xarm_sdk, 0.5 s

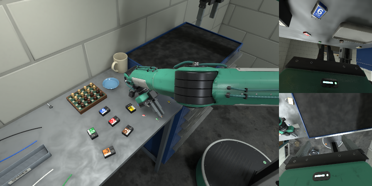R 569 108 1242, 0 0 -100, 0 -100 0, 110. L 510 435 923, -80 -2 -60, 2 -100 0, 10. Camera 260 849 1545, 47 -51 -72, -72 -70 3
right.set_servo_cartesian([569.3, 107.8, 1241.8, 179.9, 0.2, 0.0])
right.set_gripper_position(850)
left.set_servo_cartesian([510.0, 435.0, 923.3, -179.9, 53.2, 1.2])
left.set_gripper_position(76)

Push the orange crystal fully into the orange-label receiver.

right.set_servo_cartesian([567.7, 108.0, 1242.6, 179.9, 0.1, 0.0])
left.set_servo_cartesian([510.7, 554.7, 951.7, -180.1, 15.5, -6.0])
left.set_gripper_position(62)
